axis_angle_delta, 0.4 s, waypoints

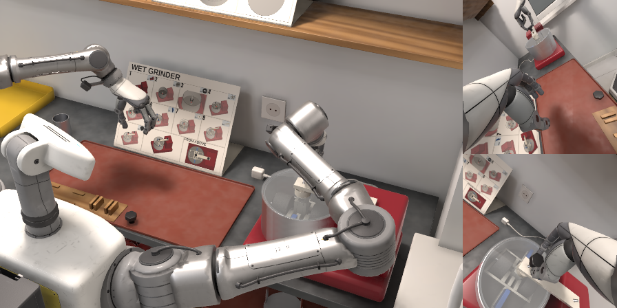R 657 -306 280, -1 -1 -100, 99 14 -1, 18, tips 14 24 134, 17 70 136, 7 48 68, -11 47 60. L 656 228 239, 0 -1 -100, -22 98 0, 54, tips 13 -16 134, 26 -85 136, 7 -86 136, -11 -44 71. Base. Camera -503 -682 1197, 72 37 -59, 46 -89 1

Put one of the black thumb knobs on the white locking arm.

right position: 0.0 -0.3 -0.2; rotation: -0.65 -0.34 -0.67 0.1; gripper: 0.3; thumb: 0.1 1.5 -0.3; index: 0.2 -1.4 -0.4; middle: 0.0 0.0 0.0; ring: 0.0 -0.1 0.0
left position: 0.0 0.1 0.0; gripper: 5.4; thumb: 0.0 0.0 0.0; index: 0.0 -0.1 0.0; ring: 0.0 0.0 0.0
base: 0.0 0.0 0.0
